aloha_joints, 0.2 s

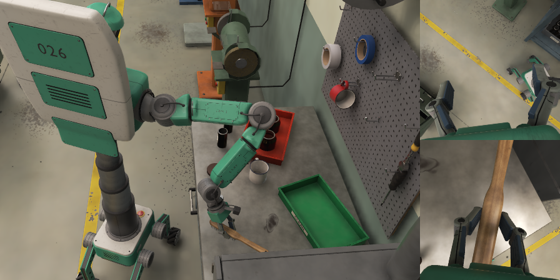R joints 120 75 -77 132 -35 67 -122, -184 -627 91, -14 -46 -88, -95 30 -1, 29. L joints 166 -6 -25 143 79 -28 69, 370 352 332, 41 -14 -90, -30 -95 1, 116. Torso joints 460. Base. Camera -1051 -792 1494, 67 20 -71, 31 -95 2
[2.898, -0.100, -0.433, 2.488, 1.380, -0.484, 1.203, 1.00, 2.091, 1.302, -1.342, 2.303, -0.603, 1.168, -2.121, 0.25, 0.460, 0.000, 0.000, 0.000]

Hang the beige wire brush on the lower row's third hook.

[2.897, -0.100, -0.433, 2.487, 1.378, -0.485, 1.204, 1.00, 2.046, 1.197, -1.404, 2.365, -0.675, 1.264, -2.098, 0.00, 0.460, 0.000, 0.000, 0.000]
